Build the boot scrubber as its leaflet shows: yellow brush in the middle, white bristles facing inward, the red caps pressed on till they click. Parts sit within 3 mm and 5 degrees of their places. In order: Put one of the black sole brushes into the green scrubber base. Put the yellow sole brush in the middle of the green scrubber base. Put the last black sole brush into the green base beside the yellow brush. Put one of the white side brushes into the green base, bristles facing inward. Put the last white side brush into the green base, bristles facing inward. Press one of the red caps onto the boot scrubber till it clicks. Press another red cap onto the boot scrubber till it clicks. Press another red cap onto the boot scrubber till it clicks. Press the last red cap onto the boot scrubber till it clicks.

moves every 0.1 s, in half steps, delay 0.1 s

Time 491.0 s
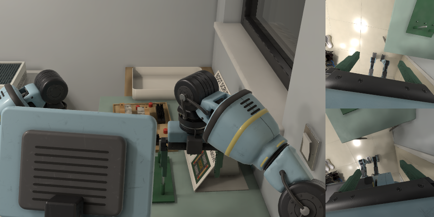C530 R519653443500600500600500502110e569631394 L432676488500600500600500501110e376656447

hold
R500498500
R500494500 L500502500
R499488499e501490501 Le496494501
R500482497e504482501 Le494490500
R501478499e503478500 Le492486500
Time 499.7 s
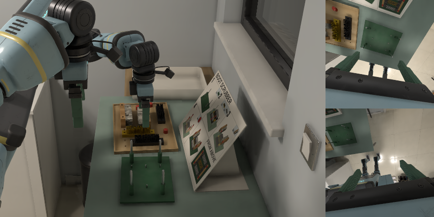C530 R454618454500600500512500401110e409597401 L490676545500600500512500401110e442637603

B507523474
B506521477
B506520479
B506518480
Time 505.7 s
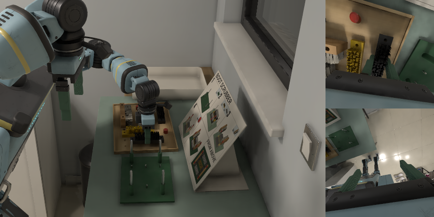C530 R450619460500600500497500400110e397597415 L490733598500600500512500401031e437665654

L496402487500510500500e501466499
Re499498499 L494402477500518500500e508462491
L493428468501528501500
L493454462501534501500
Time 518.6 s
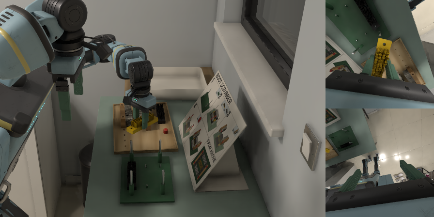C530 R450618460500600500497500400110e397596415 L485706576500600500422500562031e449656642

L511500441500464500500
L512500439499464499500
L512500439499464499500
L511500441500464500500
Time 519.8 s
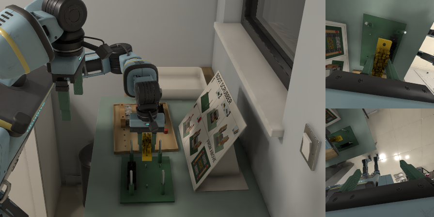C530 R450619460500600500497500400110e397597415 L491708542500600500400500495031e464655614

L500502500500500500500
hold
hold
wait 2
L499518499
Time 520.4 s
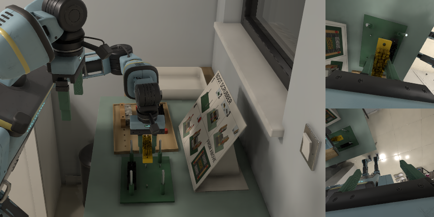C530 R450619460500600500497500400110e397597415 L492709542500600500400500493031e464655614

L497538500
L499560501
L501574501
L500580500e501536499
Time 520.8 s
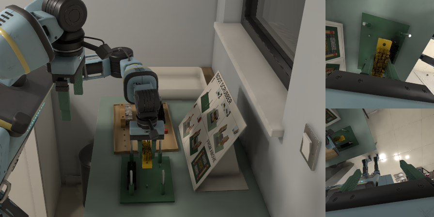C530 R450619460500600500497500400110e397597415 L491718542500600500400500494031e465662614

L500574500e500532500
L500554500e501526496
L500536500e501518496
L500522500
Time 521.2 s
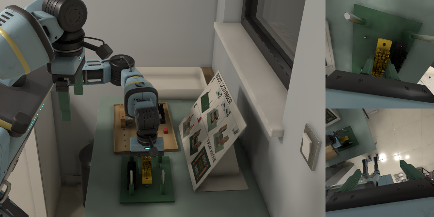C530 R450619460500600500496500400110e397597415 L491731542500600500400500494031e465666614

L500518500
L500516500
L500516500
L500512500
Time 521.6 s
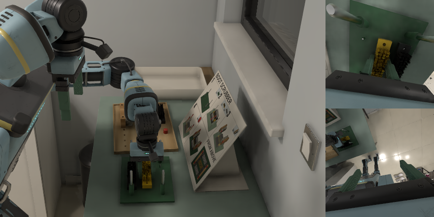C530 R450619460500600500497500400110e397597415 L491736542500600500400500494031e465669613

hold
hold
hold
L500500500
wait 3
L500500500500500500514
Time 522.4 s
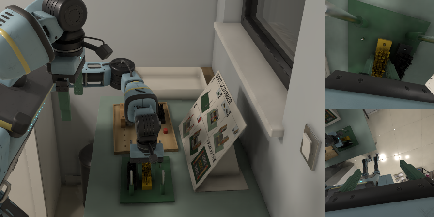C530 R450619460500600500497500400110e397597415 L491737542500600500400500494031e465669613

L500500500500500500509
hold
hold
L500494500
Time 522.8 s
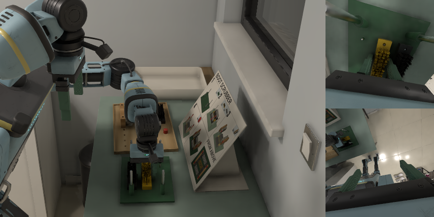C530 R450619460500600500497500400110e397597415 L491737542500600500400500494040e465669613

L500478500
L500452500
L500424503
L500408511
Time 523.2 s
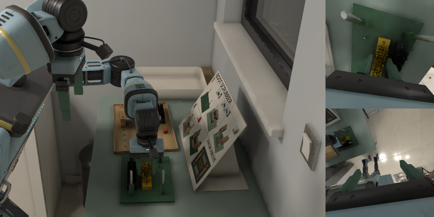C530 R450619460500600500497500400110e397597415 L491727542500600500400500494040e465665614

L502402530500498500500e490448524
L503412551500498500508e482452541
L506434576e472468560
L508460595500498503500e465482569
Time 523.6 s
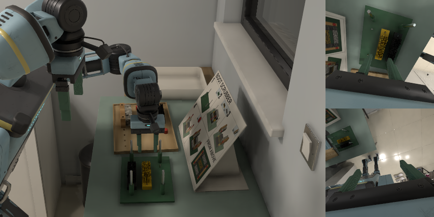C530 R450619460500600500497500400110e397597415 L492709553501600500400501493048e461656623

L509482605
L510498609500498500500
L509504610501496499500
L508506609
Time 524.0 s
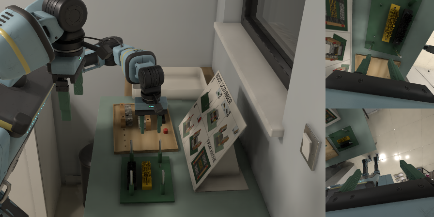C530 R450619460500600500497500400110e397597415 L494707576500600500400500490048e451656640

L509508607501498501500e449504557
L509512607500498500500e448502553
L510514609500498500500
L508520609
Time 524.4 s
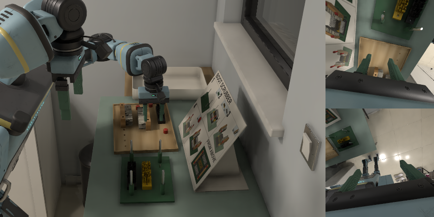C530 R450619460500600500496500400110e397596415 L496709599500600500401500489048e440658651

L510518606500498500500
L510520606501496499500
L509524605
L509528605500498500500
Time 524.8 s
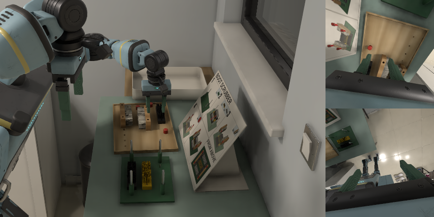C530 R450619460500600500497500400110e397596415 L498713619500600500401500487048e432660657

L510528606500496500500
L509528602e477504514
L509528599e484502510
L508524592501498499500
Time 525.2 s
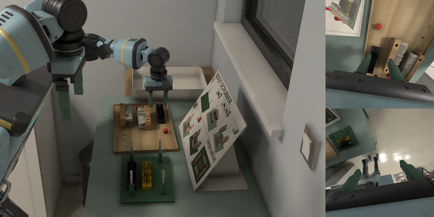C530 R450619460500600500497500400110e398597415 L500720644500600500401500486048e425663662

L506516571
L503512545
L502506521
hold
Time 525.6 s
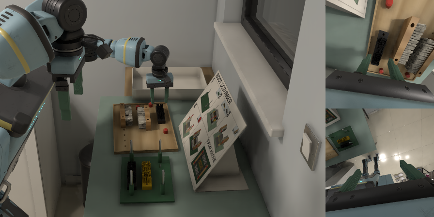C530 R450619460500600500497500400110e397597415 L501723655500600500401500485048e424664662

hold
hold
hold
L506510494500504500494
L508520489500508500500
